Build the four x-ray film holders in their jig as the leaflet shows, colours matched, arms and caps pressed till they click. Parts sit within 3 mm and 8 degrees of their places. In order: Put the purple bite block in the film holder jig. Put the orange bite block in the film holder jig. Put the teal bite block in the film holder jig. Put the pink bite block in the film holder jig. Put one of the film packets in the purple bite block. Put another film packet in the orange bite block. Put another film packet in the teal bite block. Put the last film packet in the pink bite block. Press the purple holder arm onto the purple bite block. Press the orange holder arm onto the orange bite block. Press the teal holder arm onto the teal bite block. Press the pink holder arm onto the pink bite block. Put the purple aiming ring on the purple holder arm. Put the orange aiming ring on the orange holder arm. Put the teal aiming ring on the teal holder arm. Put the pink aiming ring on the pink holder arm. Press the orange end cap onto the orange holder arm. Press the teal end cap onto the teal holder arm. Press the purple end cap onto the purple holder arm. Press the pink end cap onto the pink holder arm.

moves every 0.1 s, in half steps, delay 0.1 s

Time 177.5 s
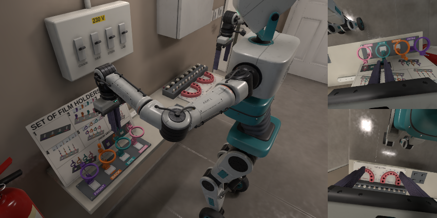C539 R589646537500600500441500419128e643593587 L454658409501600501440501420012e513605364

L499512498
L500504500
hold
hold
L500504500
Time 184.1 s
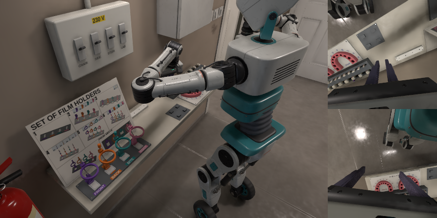C539 R618645542500600500418500443128e686594572 L507664497486597520418500443022e486611415

hold
L505500513501498502500
L515500530504496502500
L528502556506492503500
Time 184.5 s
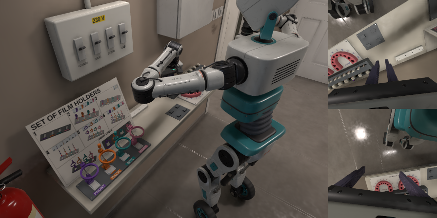C539 R618645542500600500418500443128e686594572 L508664499485597521418500443022e485612420

L536504578507490505500
L543510590509488508500
L545516594509486508500
L545520594509486508500
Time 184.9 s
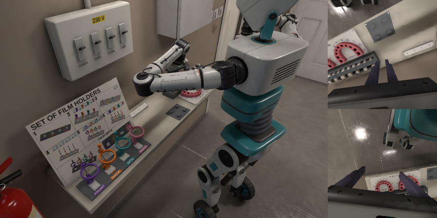C539 R618645542500600500418500443128e686593572 L516666516479595525423500436022e487618443

L546522596512486509500e535518607
L545524594512488509500
L545524594509488508500
L545524594509488508500
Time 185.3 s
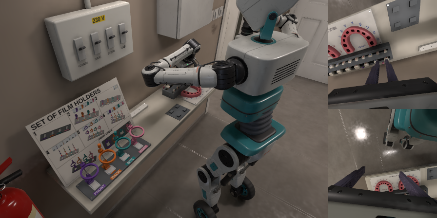C539 R618645542500600500418500443128e685593572 L526671537470591529430500428022e496622467

L545524594510488510500
L545524594510486510500
L540524592509488508500e573504573
L513520585505492504500e555496551
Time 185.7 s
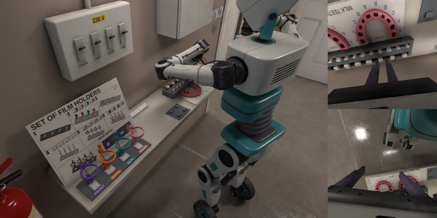C539 R618645542500600500418500443128e685593572 L536676558460587530438499421022e512624485

L482516577502496499500e534492531
L460512567500498496500
L454514557498500492500
L465522539491502484500
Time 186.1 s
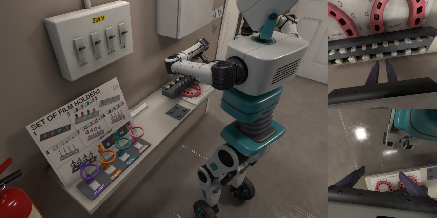C539 R618645542500600500418500443128e686594572 L531679573459587528442499419022e519623491

L480532521484502477500
L489540509482502473500
L495542503483502475500
L497536499486500480500
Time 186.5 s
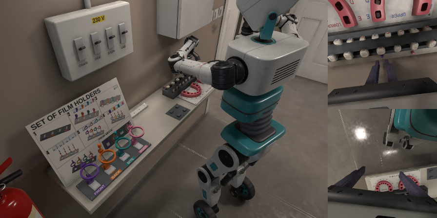C539 R618645542500600500418500443128e686594572 L528687578475595518441500419022e523623494

L500526500493500488500
L500512500499500494500
hold
L500500500500500500500
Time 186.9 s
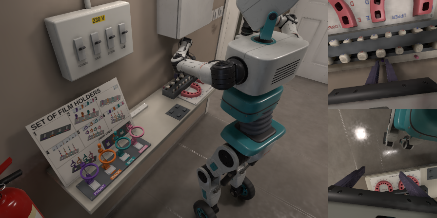C539 R618645542500600500418500443128e686594572 L527691578483598513441500419022e525624495

hold
L500500500
hold
hold
hold
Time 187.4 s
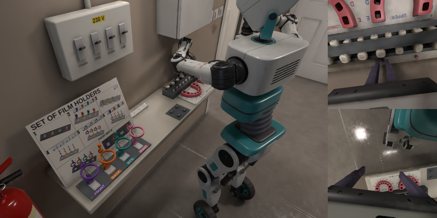C539 R618645542500600500418500443128e686594572 L527691578483598513441500419022e525624495

L498500501
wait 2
L500498500
hold
L499506498
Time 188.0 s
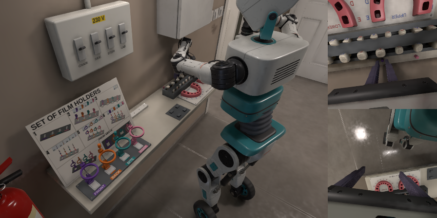C539 R618645542500600500418500443128e686594572 L527691578483598513441500419022e525624495

L501518497
L502524499
L502526499
L500520500
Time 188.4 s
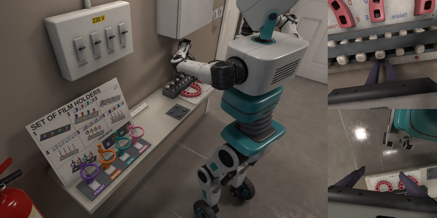C539 R618645542500600500418500443128e686594572 L527695577483598513441500419022e526626495

hold
hold
L500500500500500500478
hold
hold
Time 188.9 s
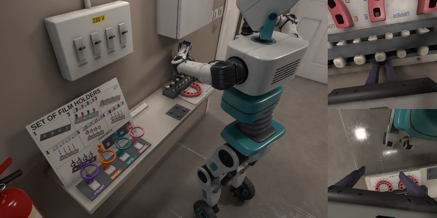C539 R618645542500600500418500443128e686594572 L527697577483598513441500419022e526626495

hold
hold
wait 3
L500486500
L500468500502500503500
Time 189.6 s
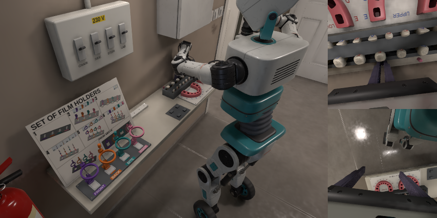C539 R618645542500600500418500443128e686594572 L527697577483598512441500419012e526626495

L500452500506500510500e477478492
L500442500512500516500e471478489
L501448497516500523500
L504458495520500526500
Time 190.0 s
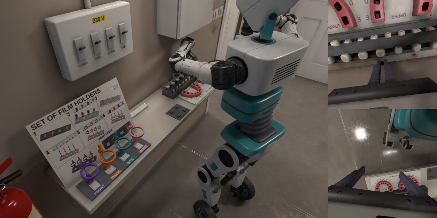C539 R618645542500600500418500443128e686594572 L527685577474595519441500420012e521622493

L514468485518500522500
L522476474512500516500
L531486461506498510500
L536490454504498507500
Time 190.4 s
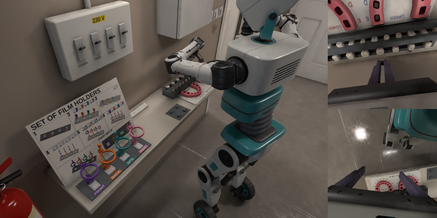C539 R618645542500600500418500443128e686594572 L531679573460587530441501420012e517623490

L527488443
L510482434499500503500e470498476
L484476424497500499500e452490461
L460470415496500498500
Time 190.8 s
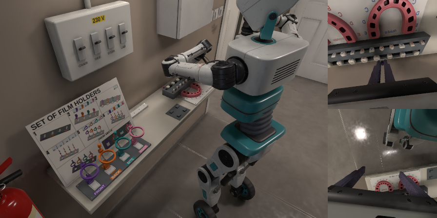C539 R618645542500600500418500443128e686594572 L536676562458585532441501419012e513624486

L447466413495500496500
L446466411495498496500e439472431
L447466413494498497500e439456427
L447466413494500497500e447464420
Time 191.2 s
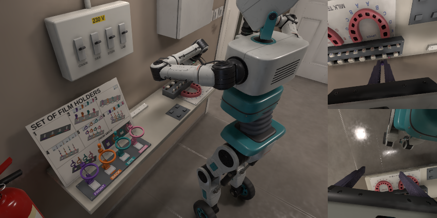C539 R618645542500600500418500443128e686594572 L525668541460586530441501419012e496618467

L446464411494500494500e451472408
L448464410
L449464412495498496500
L447466413495498496500
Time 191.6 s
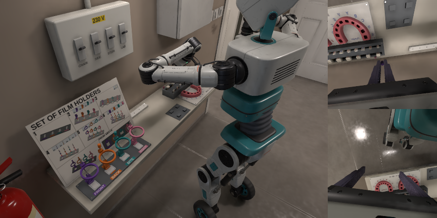C539 R618645542500600500418500443128e686594572 L514661521463588529441501420012e487613446

L446468411495500496500
L445470409495500496500
L445476409495498496500
L445484409495498496500
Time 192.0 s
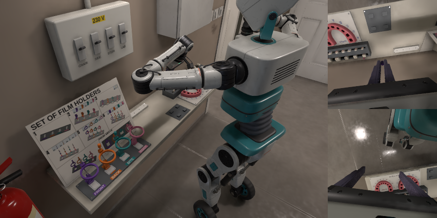C539 R618645542500600500418500443128e686594572 L502654502465590526441501419012e485608419

L447492408495500496500
L447496408495500496500
L444498408
L444500408496500498500
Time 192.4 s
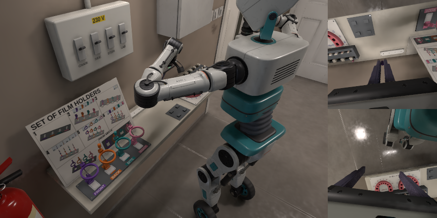C539 R618645542500600500418500443128e686594572 L491652482468592524441500419012e495602391

L446500407495500496500
L446500407495498496500
L446502407496498498500e574480429
L446502407496500498500e571486440
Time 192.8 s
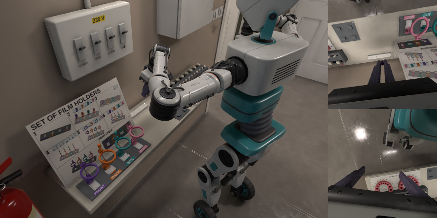C539 R618645542500600500418500443128e686594572 L479652461471593521441500419012e512595371

L446500407498500497500e564486456
L446500407495500496500e553492464
L444502408495500496500
L444504408496498498500
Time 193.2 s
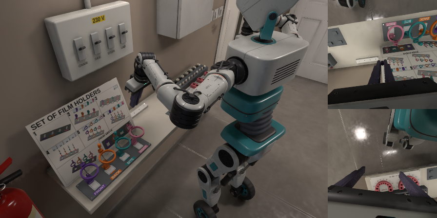C539 R618645542500600500418500443128e686594572 L467652441474595519441500419012e524593363

L446504407496498498500
L446504407496500498500
L446504407496500498500e509506495
L446504407495500496500e501510497
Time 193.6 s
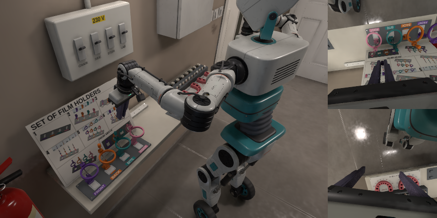C539 R618645542500600500418500443128e686593572 L455653420477596518441501419012e529593360

L447506408
L447506408495498499500
L444504408495498499500
L444504408495500496500
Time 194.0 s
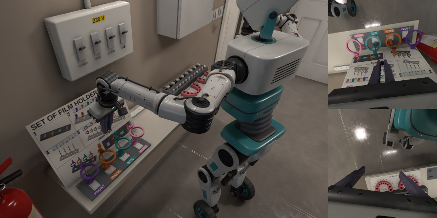C539 R618645542500600500418500443128e686593572 L443654400479597515442500419012e526594361

L446506407495500496500
L446506411495498499500
L453508423495498499500
L462512439
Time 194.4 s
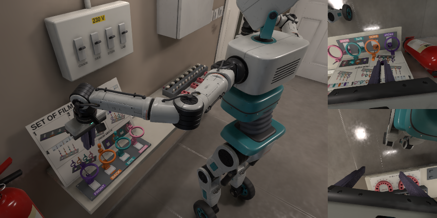C539 R618645542500600500418500443128e686593572 L432655380482597514442501419012e517595367

L477516465
L491518489
L497512499
hold
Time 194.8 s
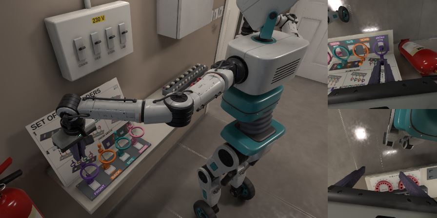C539 R618645542500600500418500443128e686593572 L428659373482598512442500418012e515596368

hold
hold
L501504502499502498500
L501508502501504497500
L501512502
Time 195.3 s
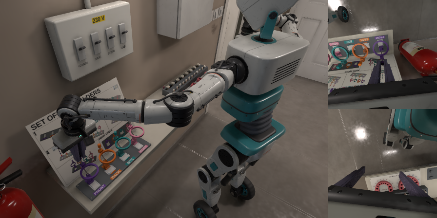C539 R618645542500600500418500443128e686593572 L428660373483598512441500419012e514596369

L500512500
L500508500
hold
hold
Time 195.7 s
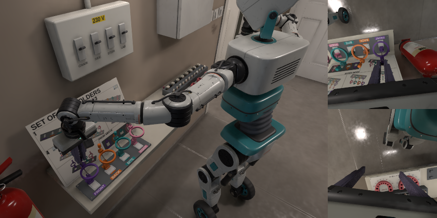C539 R618645542500600500418500443128e686593572 L428662373484598513441500419012e514596369

hold
hold
hold
L502500499
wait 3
L500506500
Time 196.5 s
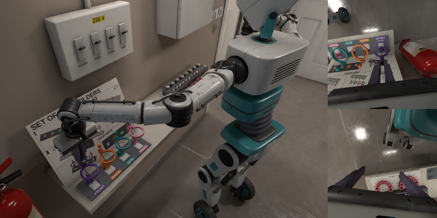C539 R618645542500600500418500443128e686593572 L428662373483598513441500419012e514596369

L500512500
L500516500
L502518499
hold
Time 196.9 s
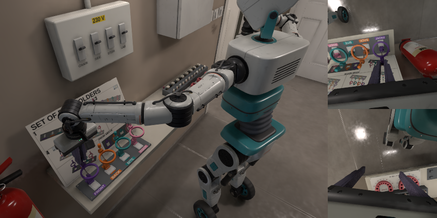C539 R619646542500600500418500443128e686593572 L428663373482598513441500419012e515597368

L501516497499502498500
hold
hold
L502512499
L502506499
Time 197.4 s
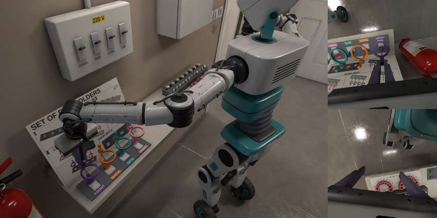C539 R619646542500600500418500443128e686593572 L428663373482597513440500420012e515597368

L499500498
L499496498
L500496500
hold
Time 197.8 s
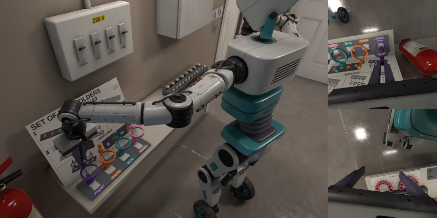C539 R618645542500600500418500443128e686593572 L428662373483598513440500420012e514596369

hold
hold
L500502500
L500504500500500500510
hold
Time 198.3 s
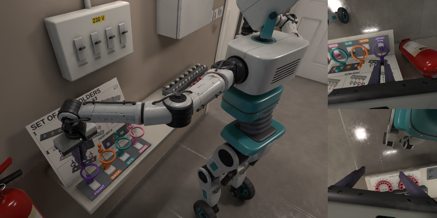C539 R618645542500600500418500443128e686593572 L428663373483598513440500420012e515596369

hold
hold
hold
hold
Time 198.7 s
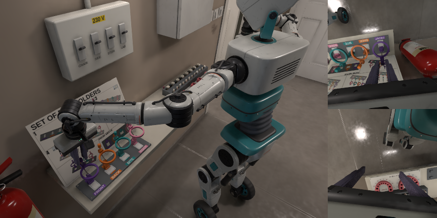C539 R618645542500600500418500443128e686593572 L428663373483598513440500420022e515597369

L500498500
L500486500
L503472505
L517466529501500502500
L532468555
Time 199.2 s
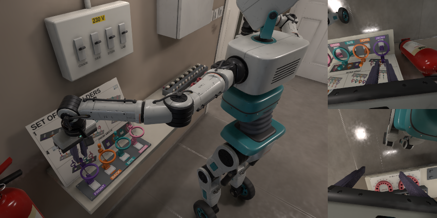C539 R618645542500600500418500443128e686593572 L429658376483598513440500420022e516595367

L544476576502500503500e544498472
L551484591505500504500
L553490594505500504500
L554492596506500503500
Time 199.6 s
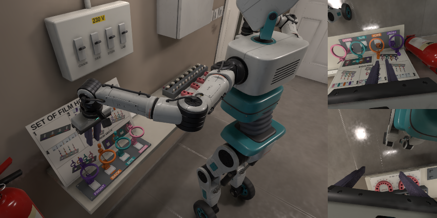C539 R618645542500600500418500443128e686594572 L440654394479597514440499420022e525594362

L555496598506500503500
L554498596
L554498596504502502500
L554500596505502504500
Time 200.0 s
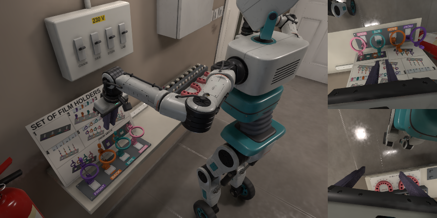C539 R618645542500600500418500443128e686593572 L451653415476596517440499420022e529593360

L554500596506500503500e496506500
L554500596506500503500
L554500596505500504500
L554500596505500504500
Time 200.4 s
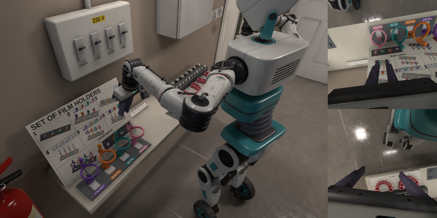C539 R618645542500600500418500443128e686594572 L463653436472594519441499420022e525593362

L554500596
L553500594504502502500e446514531
L553500594505502504500
L551500595505500504500
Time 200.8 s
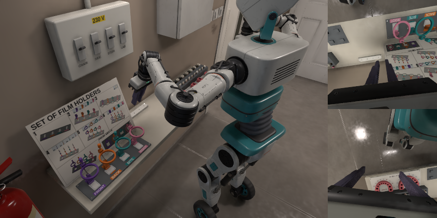C539 R618645542500600500418500443128e686594572 L474653457469593522440499420022e514595370

L553508594505500504500
L553514594505500504500
L552522593505500504500
L552528593505500504500
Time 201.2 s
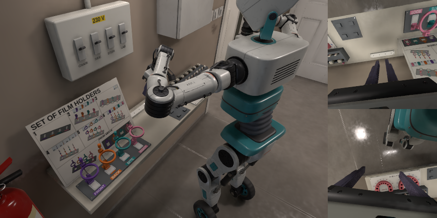C539 R618645542500600500418500443128e686594572 L486656478466591524441499420022e497601387

L551532591505500504500
L551534591505500504500e455544621
L550534589504500502500e468542625
L550532589505500504500e482544624
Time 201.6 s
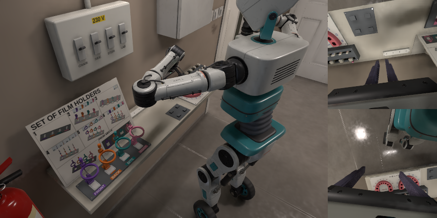C539 R618645542500600500418500443128e686593572 L497663498463589527441500419022e486611414

L551534588505500504500e494544621
L552536590505500504500e505540620
L551534591505502504500
L550532589503502505500
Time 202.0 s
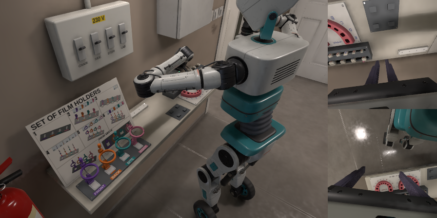C539 R618646542500600500418500443128e686594572 L508670518460587529441500419022e487620440

L551534588503500505500
L547532588505500504500
L518526582503500501500
L485520574501502497500e518498538
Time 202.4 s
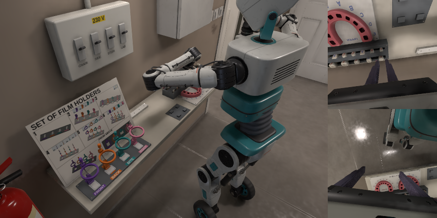C539 R618645542500600500418500443128e685594572 L516677537457585530442499419022e495626461

L462514566499502494500e508490521
L455514558495502491500e505490516
L465520539489502485500
L479530519484500477500
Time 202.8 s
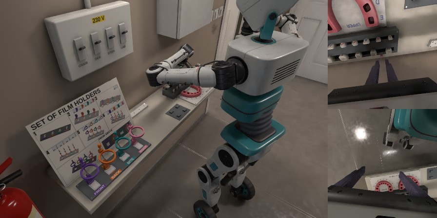C539 R618646542500600500418500443128e686594572 L508681549463590525441499419022e497624466

L491538508484500472500
L495540503483500475500
L497534499486500480500
L500524500492500486500
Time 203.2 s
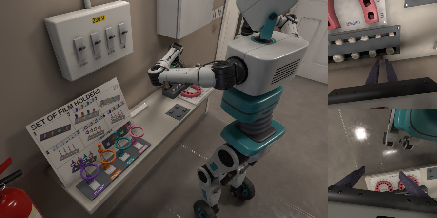C539 R618645542500600500418500443128e686594572 L507689550481597514441499419022e499626469

L500514500
hold
L500500500
hold
